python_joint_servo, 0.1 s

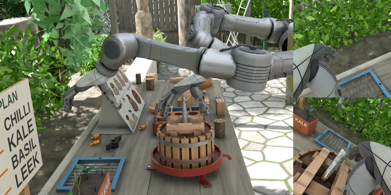R joints 112 6 -83 74 -108 76 -83, 545 272 183, 2 10 -99, 100 1 2, 104, tips 7 -22 127, 25 116 132, 6 124 127, -13 128 124. L joints 78 64 -60 71 89 -60 30, 820 382 262, 1 -30 -95, -100 0 -1, 104, tips 7 24 127, 25 -127 124, 7 -128 124, -11 -129 121. Torso joints 659. Base. Camera 520 1412 602, 13 -95 -29, -99 -11 -7
right.servo_j([1.949, 0.110, -1.457, 1.286, -1.893, 1.326, -1.452])
right.gripper.move(0.104)
right.move_thumb(0.007, -0.022, 0.127)
right.move_index(0.025, 0.116, 0.132)
right.move_middle(0.006, 0.124, 0.127)
right.move_ring(-0.013, 0.128, 0.124)
left.servo_j([1.365, 1.123, -1.047, 1.246, 1.559, -1.045, 0.525])
left.gripper.move(0.104)
left.move_thumb(0.007, 0.024, 0.127)
left.move_index(0.025, -0.127, 0.124)
left.move_middle(0.007, -0.128, 0.124)
left.move_ring(-0.011, -0.129, 0.121)
torso.move(0.659)
base.move(0.000, 0.000, 0.000)

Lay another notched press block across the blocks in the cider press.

right.servo_j([1.966, 0.188, -1.447, 1.372, -1.869, 1.358, -1.426])
right.move_thumb(0.007, -0.029, 0.124)
right.move_index(0.025, 0.128, 0.125)
right.move_middle(0.006, 0.131, 0.123)
right.move_ring(-0.012, 0.131, 0.121)
left.servo_j([1.366, 1.122, -1.048, 1.247, 1.558, -1.045, 0.526])
left.move_thumb(0.005, 0.018, 0.129)
left.move_index(0.025, -0.123, 0.126)
left.move_middle(0.007, -0.126, 0.125)
left.move_ring(-0.011, -0.130, 0.121)
